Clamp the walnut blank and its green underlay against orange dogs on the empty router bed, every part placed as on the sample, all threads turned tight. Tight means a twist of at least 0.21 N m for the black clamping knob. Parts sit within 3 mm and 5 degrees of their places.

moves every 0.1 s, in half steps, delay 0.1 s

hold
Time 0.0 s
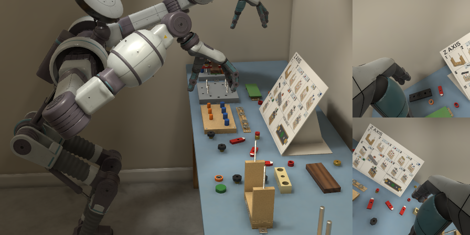C526 R529651634499600500600501505119t521486652i530630654m506630655e415652585 L580637783500600500400500496119t522514652i530370654m506370654e498633870

hold
Li501500500m501500500
Li503500500m502500500
Li503500500m503500500
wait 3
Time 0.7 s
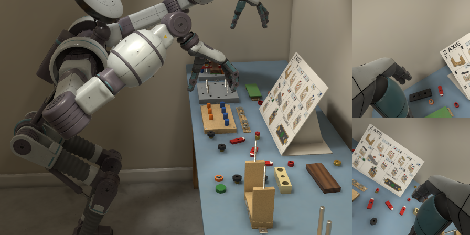C526 R529651634499600500600501505119t521486652i530630654m506630655e415652585 L580637784501600500400500496119t522514652i533371654m509370654e498633870

hold
R498498498 L500498500i501501501
R487492491500504500500 L500490500t500497501i501507501m500504500
R472486479500508500500 L498482498t500493501i500510501m500507500
R449484463500512500500 L494480495t500490501i500510500m500510500
R431488449500516500500 L493484493t500490500m500510500
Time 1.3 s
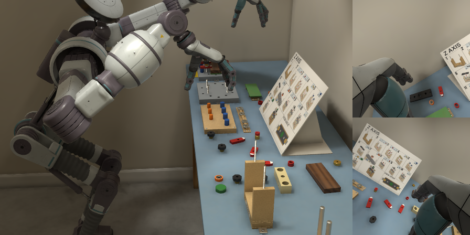C526 R523649630499600500600501500119t521486652i530630654m506630655e415660584 L579634783501600499400500496107t522506653i533382656m509377654e498632869

R419494442500520500500 L489492489500502500500t500490500i500505499m500511500
R416504438500520502500 L485500487500504500500t500490500i500507499m500511500
R419516442500520502500e487586513 L478514482500504500500t500489500i500510500m500511500
R427524447498518502500e469562511 L472526477500504500500t500489500i500510500m500510500
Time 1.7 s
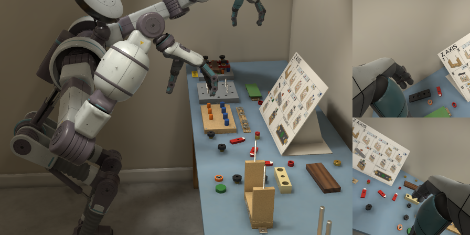C526 R507649617501600501599499486119t521486652i530630654m506630655e415682587 L576634781501600500400501498082t522493653i533391654m509391654e498632869

R444524460498514504500e457538504 L467536471500506500500t500489500i500511500m500510500
R460520472498510504500e464520503 L465540470500506500500t500489500i500511500m500511500
R481514488e478508500 L463548468500506502500t500490500i500511500m500511500
R494506495 L463548468500506502500t500491500i500510500m500511500
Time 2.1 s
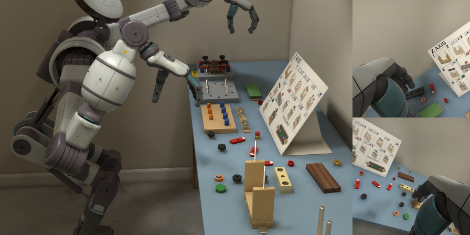C526 R498653611500600500598500479119t521486652i530630654m506630655e408688588 L569642774501600500400501502054t522480653i533405655m509405654e498636870

L461552466500506502500t500491500i500510500m500511500
R500498500500500500500 L461552468500506502500t500491500i500505500m500505500
L461552468500506500500t500497500i500505500m500505500e502520502
L463552468500506500500t500497500
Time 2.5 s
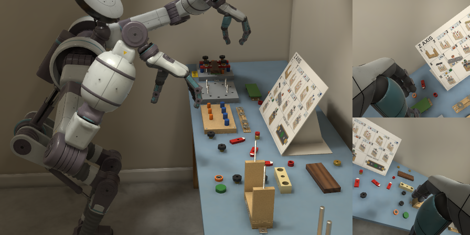C526 R498653611500600500598500479119t521486652i530630654m506630655e408688588 L561653767501600500400501506036t522470653i533414655m509415655e499641870

L463552468500506500500i500501500m500501500
L463554466500506502500t500490498i500505499m500504498
L463556468500506502500t500498500i500501500m501500500
L463556468500506502500t500496500i500502500m500502500
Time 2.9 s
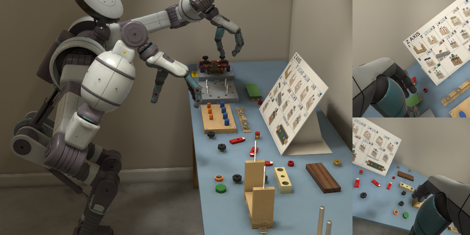C526 R498653611500600500598500479119t521486652i530630654m506630655e408688588 L553664761500600500401500510026t522464652i533419654m509418654e500647870

L465554470500506500500t500503501i500498501m500498501e505522494
L465556470500506500500i500499500e505522494
L465556470500506500500i500499500e505524492
L465558468500506502500e507530491
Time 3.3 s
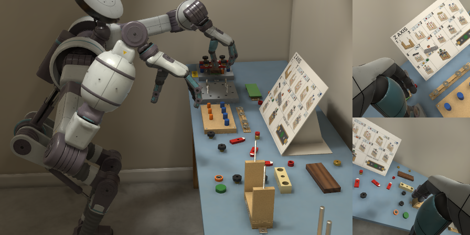C526 R498653611500600500598500479119t521486652i530630654m506630655e408688588 L546675755501600500401501514030t522467653i533417655m509417654e501652868

L465558468500506502500e507530489
L467558471500506500500e507532489
L466556473500506500500e505528490
L468558475500506500500
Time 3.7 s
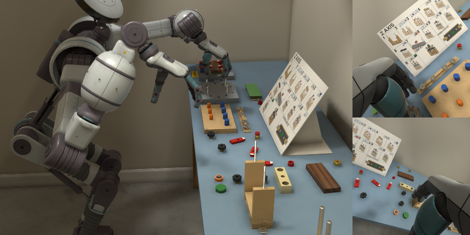C526 R498653611500600500598500479119t521486652i530630654m506630655e408688588 L539687748500600500402500519030t522467653i533417655m509416654e502658866

R500500500 L468554475
L472554475500504500500
L476546478500504500500
L481540484500504502500
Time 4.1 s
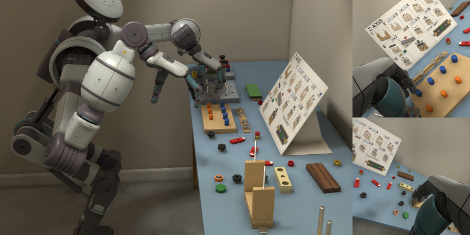C526 R498654611500600500598500479119t521486652i530630654m506630655e408688588 L533698743500600500402500522030t522467653i533417655m509416654e504665863

L485532489
L489526491500502500500e502510496
L493514493
L498504498
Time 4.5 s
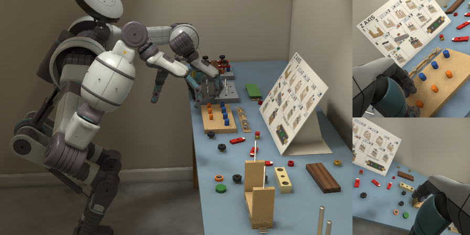C526 R498654611500600500598500479119t521486652i530630654m506630655e408688588 L531704741500600500403500523030t522467653i533417655m509416654e504667862

hold
hold
L502510500
L504522500
L502534500
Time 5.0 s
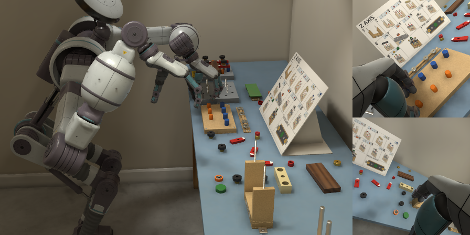C526 R498653611500600500598500479119t521486652i530630654m506630655e408688588 L531705741500600500403500523030t522467653i533417655m509416654e504669862

L500536500
L500530500
L500518500
L500508500
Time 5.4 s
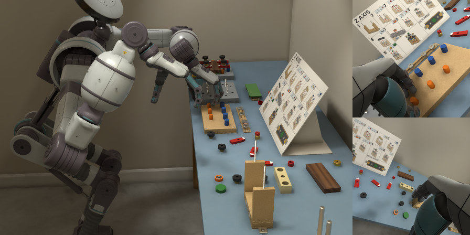C526 R498653611500600500598500479119t521486652i530630654m506630655e408688588 L531711741500600500403500523030t522467653i533417655m509416654e503672862

L500504500
hold
hold
hold
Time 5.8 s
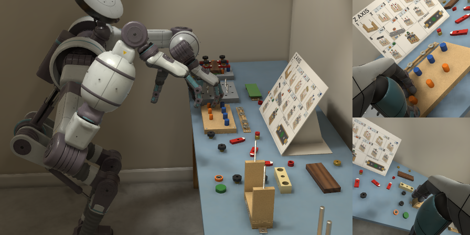C526 R498653611500600500598500479119t521486652i530630654m506630655e408688588 L531712741500600500403500523030t522467653i533417655m509416654e503673862

L500504500
L500508500
L500510500
L500510500e500496504
L500510500e500496504
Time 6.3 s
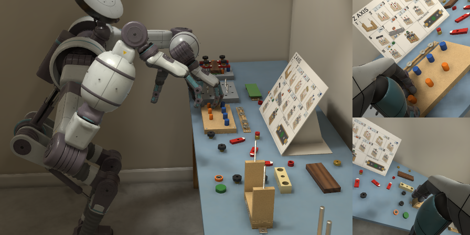C526 R498653611500600500598500479119t521486652i530630654m506630655e408688588 L531713741500600500403500523030t522467653i533417655m509417654e503673862

L500500500e500506500
hold
hold
hold
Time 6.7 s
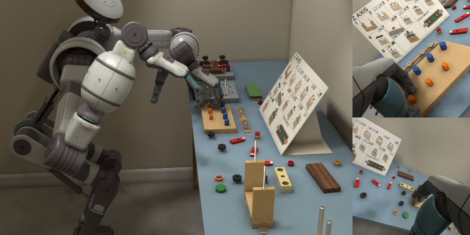C526 R498654611500600500598500479119t521486652i530630654m506630655e408688588 L531713741500600500403500523030t522467653i533417655m509417654e503674862

hold
hold
L500498500t500497500i500503500m500502500
L500496500t500494500i500505500m500505500
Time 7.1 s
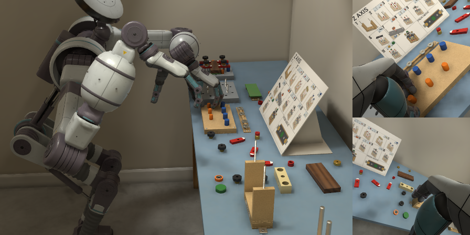C526 R498653611500600500598500479119t521486652i530630654m506630655e408688588 L531713741500600500403500523029t522467653i533418655m509417654e503674862

Li500505500m500505500
Lt500495500i500505500m500505500
Lt500495500i500505500m500505500
Lt499495500i500506500m500505500
